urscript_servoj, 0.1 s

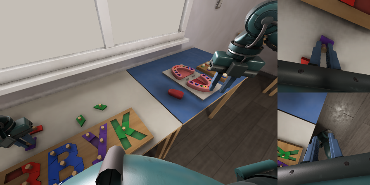R joints 86 78 -62 121 -78 111 77, 340 -347 237, 0 0 -100, -53 -85 0, 24. L joints 74 81 -92 109 -98 75 59, 374 409 21, 0 0 -100, -49 87 0, 13. Torso joints 295. Base. Camera 110 -16 487, 71 -14 -69, -19 -98 0
servoj([1.5046, 1.3696, -1.0832, 2.1203, -1.3565, 1.9363, 1.3408]) # right
rq_move(200) # right
servoj([1.2953, 1.4201, -1.5998, 1.9078, -1.7120, 1.3048, 1.0228]) # left
rq_move(225) # left
set_torso([0.295])
set_base([0.000, 0.000, 0.0000])

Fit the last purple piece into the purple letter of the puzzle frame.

servoj([1.5056, 1.3689, -1.0826, 2.1197, -1.3557, 1.9376, 1.3412]) # right
servoj([1.3044, 1.4234, -1.5914, 1.9146, -1.7044, 1.3286, 1.0244]) # left
rq_move(255) # left
